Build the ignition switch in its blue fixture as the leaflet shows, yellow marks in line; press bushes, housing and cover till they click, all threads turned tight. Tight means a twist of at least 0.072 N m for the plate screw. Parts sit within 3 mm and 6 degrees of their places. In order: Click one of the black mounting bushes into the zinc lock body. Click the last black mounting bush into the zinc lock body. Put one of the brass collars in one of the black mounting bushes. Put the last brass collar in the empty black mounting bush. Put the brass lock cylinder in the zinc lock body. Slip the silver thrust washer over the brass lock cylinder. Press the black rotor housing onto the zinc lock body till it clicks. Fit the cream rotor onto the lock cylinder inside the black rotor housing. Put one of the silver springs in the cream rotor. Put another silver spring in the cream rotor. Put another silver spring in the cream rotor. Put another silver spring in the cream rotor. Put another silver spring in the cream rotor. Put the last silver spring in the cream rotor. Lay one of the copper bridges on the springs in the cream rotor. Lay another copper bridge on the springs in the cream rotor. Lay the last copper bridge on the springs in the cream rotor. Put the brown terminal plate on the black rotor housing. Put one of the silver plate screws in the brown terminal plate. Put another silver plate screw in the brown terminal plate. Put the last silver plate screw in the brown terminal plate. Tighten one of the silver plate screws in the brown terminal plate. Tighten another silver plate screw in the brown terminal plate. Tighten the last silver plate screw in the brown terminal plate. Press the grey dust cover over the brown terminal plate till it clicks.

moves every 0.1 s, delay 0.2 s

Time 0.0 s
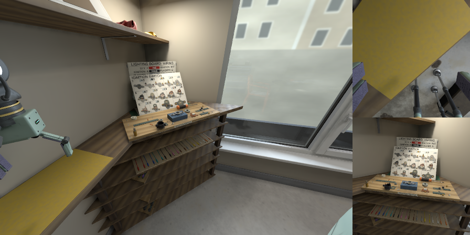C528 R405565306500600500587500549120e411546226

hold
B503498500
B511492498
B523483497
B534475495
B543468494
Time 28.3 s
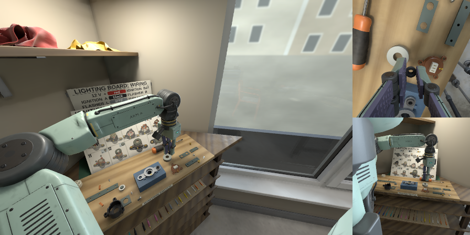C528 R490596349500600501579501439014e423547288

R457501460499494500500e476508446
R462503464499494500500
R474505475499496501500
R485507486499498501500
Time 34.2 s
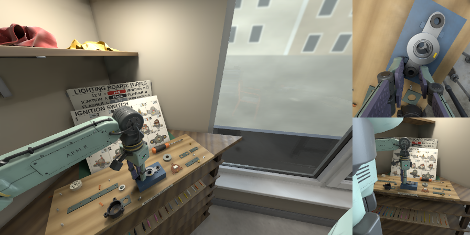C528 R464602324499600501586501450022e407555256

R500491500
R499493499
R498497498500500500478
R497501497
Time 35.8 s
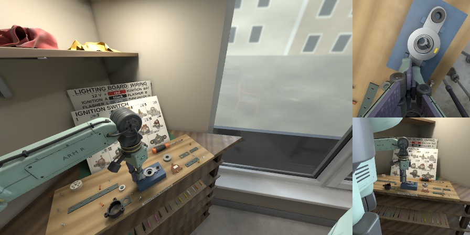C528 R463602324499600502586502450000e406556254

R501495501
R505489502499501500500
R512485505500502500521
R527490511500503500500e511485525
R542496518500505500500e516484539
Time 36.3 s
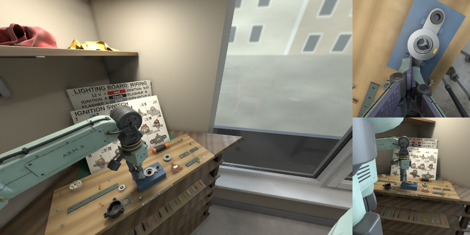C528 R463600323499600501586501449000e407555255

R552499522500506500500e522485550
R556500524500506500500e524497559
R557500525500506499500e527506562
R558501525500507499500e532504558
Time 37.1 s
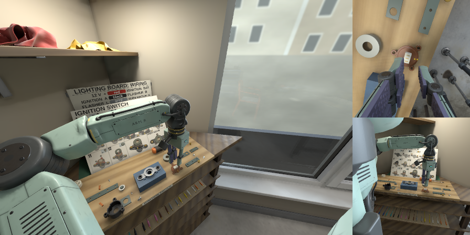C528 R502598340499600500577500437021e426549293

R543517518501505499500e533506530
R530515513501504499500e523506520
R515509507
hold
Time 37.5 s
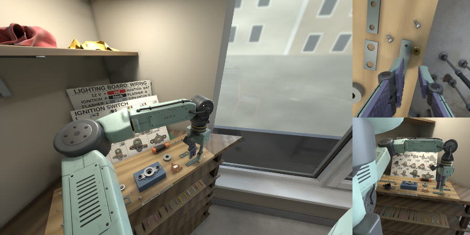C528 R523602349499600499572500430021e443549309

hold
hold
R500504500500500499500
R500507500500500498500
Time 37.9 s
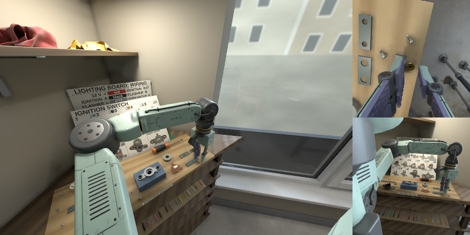C528 R527605351500600500571500429021e446550312

R499509500
R499509500
R500508500
R500506500
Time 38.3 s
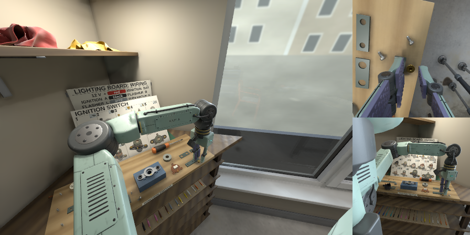C528 R527607351502600500571499429021e445552312

R500503500
R500502500
hold
R500500500500500500487
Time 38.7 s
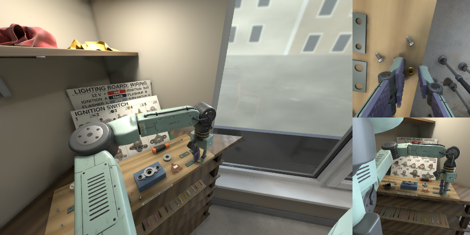C528 R527610351502600500571499429021e444553312

hold
hold
hold
hold
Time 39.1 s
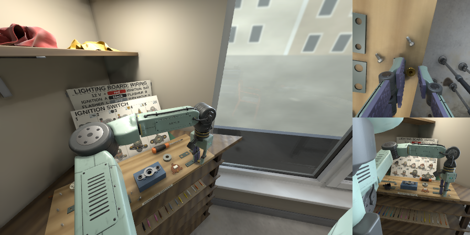C528 R527610351502600500571499429017e444554312

hold
R500500500500500500496
hold
hold
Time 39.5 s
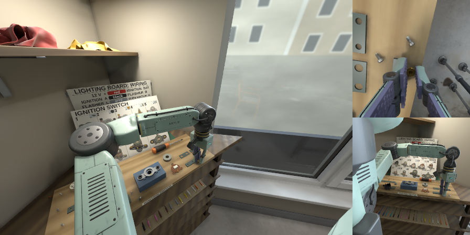C528 R527610351502600500571499429012e444554312

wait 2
R500490500
R498480500500501500500
R488470496500504500500e494488490
R476468492500509500500e484489483
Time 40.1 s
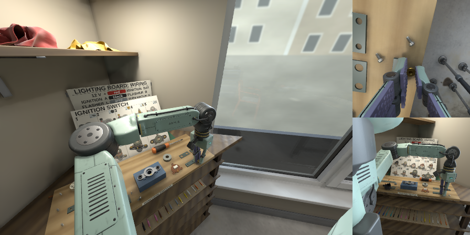C528 R527608351502600500571499429011e444553312

R458476487500515501500e470496475
R445488483499520501500e460508470
R437497481499523501500e455516465
R437500480500523501500e456520462
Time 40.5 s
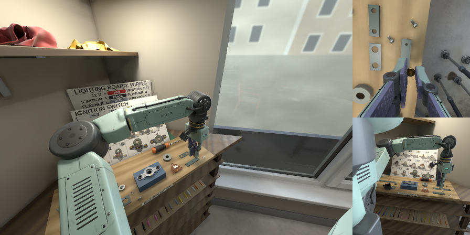C528 R518597348502600500562499421011e438550306

R438501480500523502500e460515457
R442502481500522502500e467506454
R457504486499516501500e477503463
R474506491499510501500
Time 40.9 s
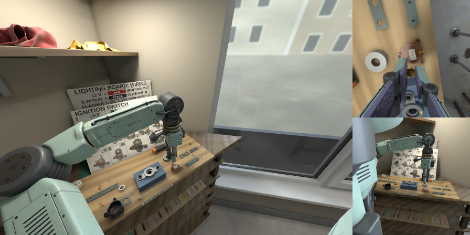C528 R489596339501600501530500405011e417557284

R488505497499505501500
hold
hold
hold
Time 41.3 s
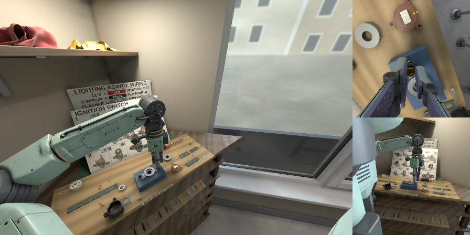C528 R480598336500600500517500402011e413558279

R500502500
R499503499501500501500
R499504499
R499503500
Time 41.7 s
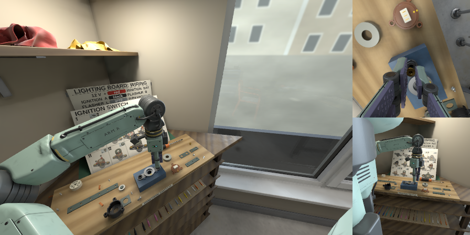C528 R479598336500600500517500401011e413558279

hold
hold
R500500500
hold
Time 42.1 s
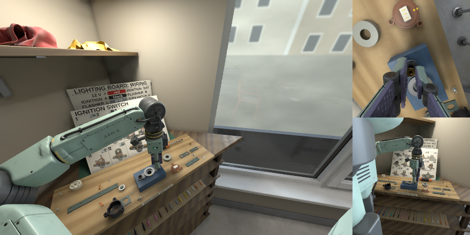C528 R479599336499600501517501401011e413559278

hold
R500501500499500499500
R500501500498500498500
hold
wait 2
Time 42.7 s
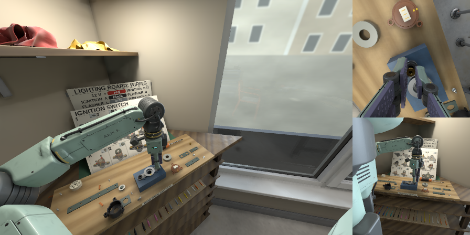C528 R479599336501600499517499401011e413560279

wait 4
R500501500
R500502500
R500503500
R500504500
R500500500
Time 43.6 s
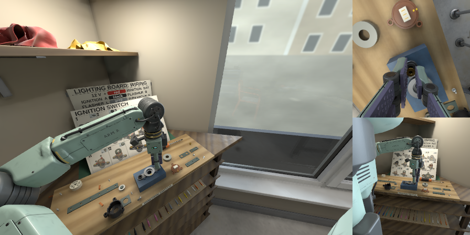C528 R479600336501600499517499401011e412560279

hold
hold
hold
hold
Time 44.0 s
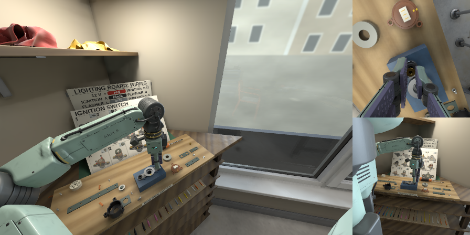C528 R479600336501600499517499401011e412560279

hold
R500498500
R500496500501500500500
R500495500501500501500
R500496500
hold
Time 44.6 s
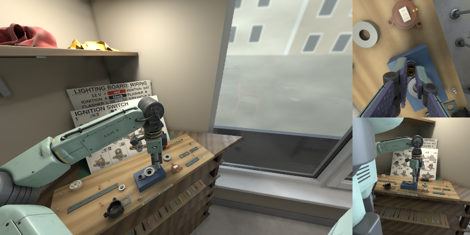C528 R479599336501600500517500401011e413560279

R500499500
R500499500
hold
hold
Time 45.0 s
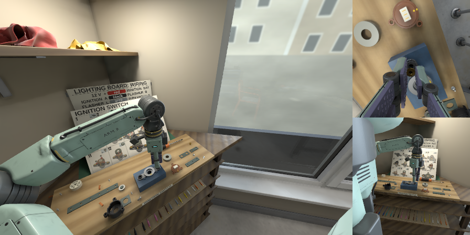C528 R479598336500600500517500401011e413559279

hold
R501502499501500500500
R502503499502500501500
R502504499
R500503500
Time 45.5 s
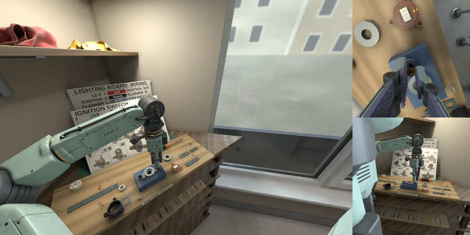C528 R479598335500600500517500401011e413559279

hold
hold
R500500500
hold
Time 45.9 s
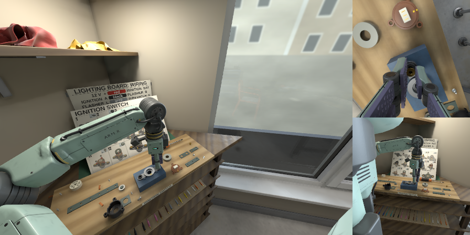C528 R480599335499600501517502401011e413559279

hold
R500501500
R500502500
R500504500
R500505500
R500506500
R500505500
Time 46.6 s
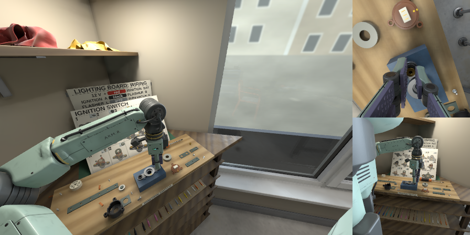C528 R479600335499600501517502402011e412560279

hold
R500500500
hold
hold
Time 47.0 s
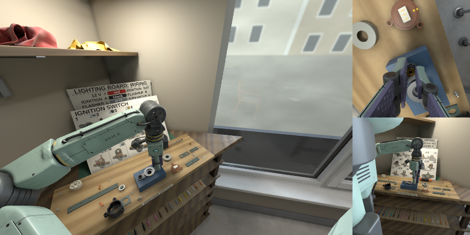C528 R479602335499600502517502402011e412561279

hold
hold
hold
R500500500500500500510
R500500500500500500509
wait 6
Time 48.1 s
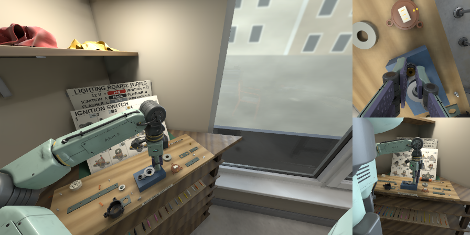C528 R479601335499600501517502401014e412561279

hold
R500498500
R500495500499500499500e501492497
R500493500e502486495
R500494500499500499500e503484494
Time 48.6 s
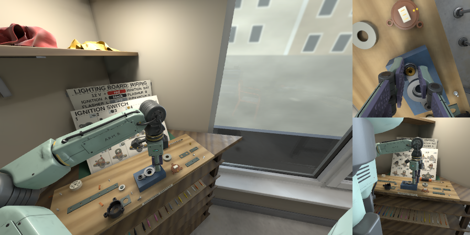C528 R480601335499600501517502401021e412561279

R500496500e502489496
R500497500
hold
hold
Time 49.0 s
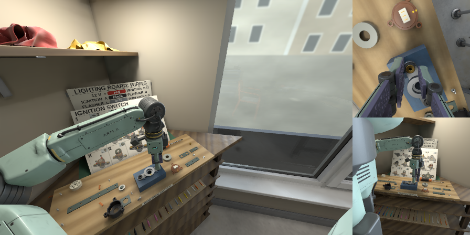C528 R480599335500600500517500401021e413556277

hold
R508498508500498500500
R517496519500495500500
R528496532500492500500
R535498542500489500500e533487542
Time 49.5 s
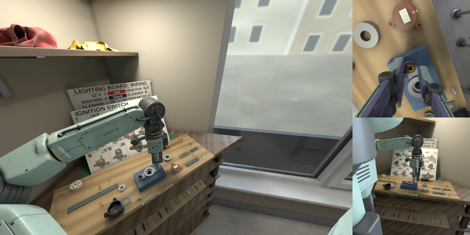C528 R480598336500600500518500402021e414555278

R539500547500488500500e539487545
R541500548501487500500e542491544
R542500549501487500500e545495543
R541502549501487500500e547499540
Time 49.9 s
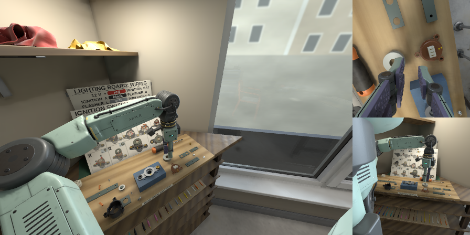C528 R493597352500600499531499405021e426550294

R541509548501487500500e547504537
R539515545501488500500e545509533
R531518537501490500500e538510526
R521516527502493500500
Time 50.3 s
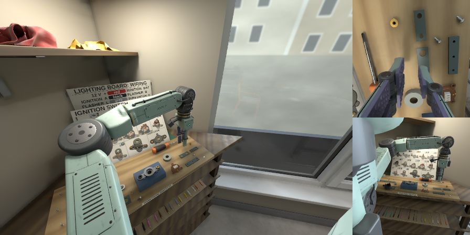C528 R510598372500600499548499412021e445550311

R510510513
hold
hold
R500500500
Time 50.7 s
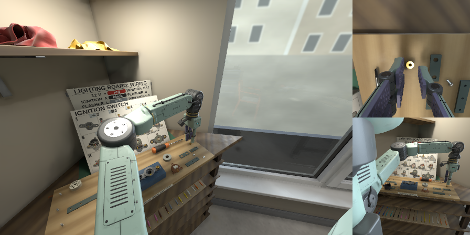C528 R520604383500600499557500418021e457553319

hold
R500504500500499499500
R500507500
R500510500
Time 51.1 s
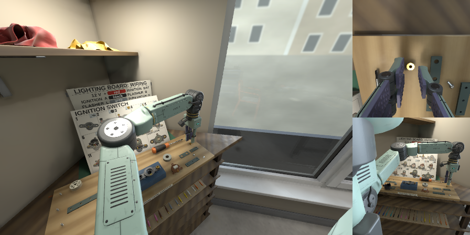C528 R520605383500600500557500418021e457553319

R500509500501500500500
R500508500
R500505500
R500503500
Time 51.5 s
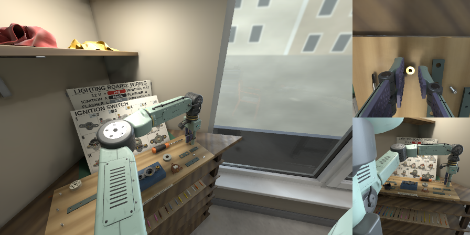C528 R520608383501600501558500418021e456555319

R500502500
hold
R500500500500500500488
hold
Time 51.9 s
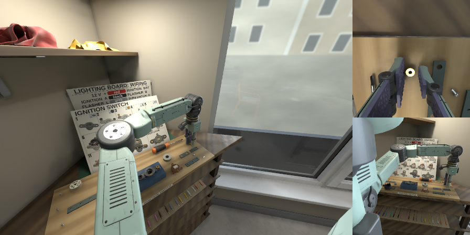C528 R520610383501600501558501418021e455556319

hold
hold
hold
hold
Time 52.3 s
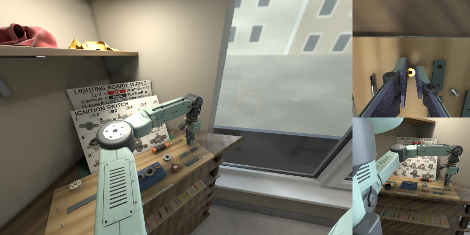C528 R520610383501600501558501418012e455556319

R500500500500500500496
hold
hold
hold
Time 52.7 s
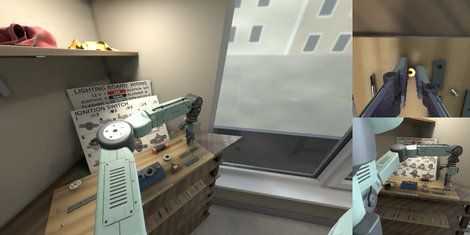C528 R520610383501600501558501418011e455556319

hold
R499490499
R497479497e500488496
R488470487500497500500e490481488
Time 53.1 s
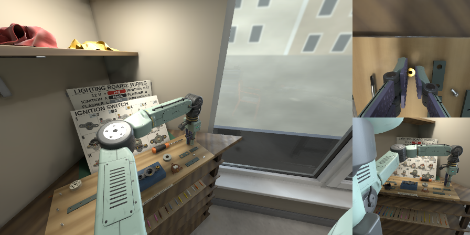C528 R520609383501600501558501418011e455556319

R476468476499494500500e477479479
R464476463499492500500e460488471
R457488455499491500500e451502468
R453497452499490500500
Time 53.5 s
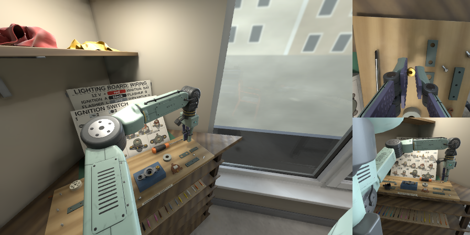C528 R513598376501600501562501422011e451550314

R452500451498490500500
R453500451498490500500e456499452
R452500449498489501500e459498447
R451500449498489501500e462500443
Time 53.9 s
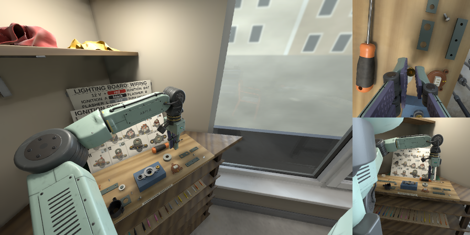C528 R495596357501600502572501431011e431550299

R452501450498490500500e466505441
R454501453499490500500e471507440
R458502456499490500500e477509443
R468504466499493500500e484507454
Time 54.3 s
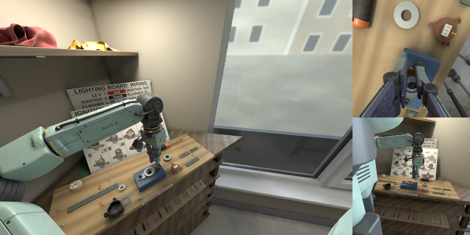C528 R475596337500600501581500442011e415551276

R480506479498496500500e494499471
R491504490e499495485
R497502497e501496495
hold
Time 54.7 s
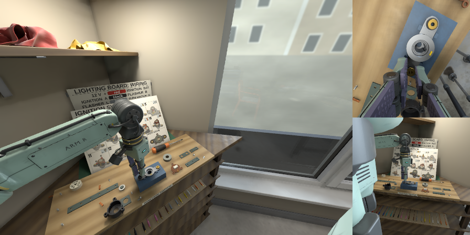C528 R464598325500600500586500450011e408553256

hold
R500502500
R500503500501500501500
R500504500
R500503500
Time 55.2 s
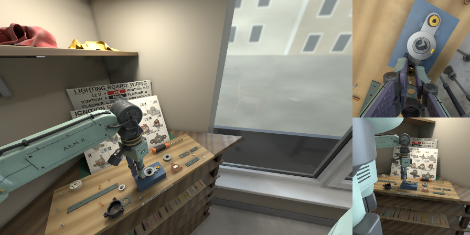C528 R464598324500600500586500450011e408552255

hold
hold
hold
hold
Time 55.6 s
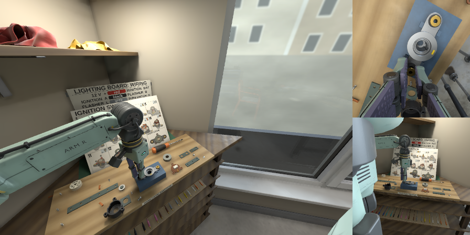C528 R464599324499600500586501450011e408552255

hold
R500501500
R500502500
R500504500
R500505500
R500506500
R500504500
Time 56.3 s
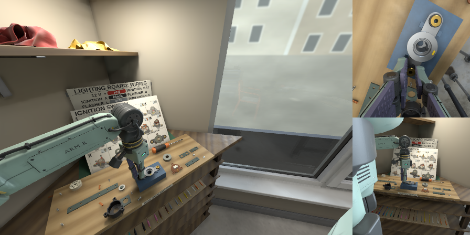C528 R464600324499600500586501450011e407553255

R500502500
hold
hold
R500501500500500500510
R500501500500500500509
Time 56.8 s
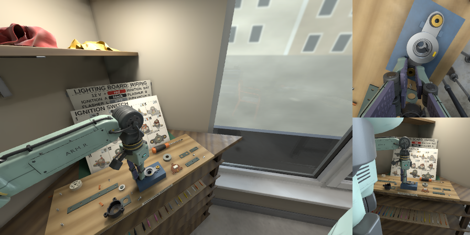C528 R464601324499600501586501450011e407553255

hold
R500501500
R500499500
R500496500
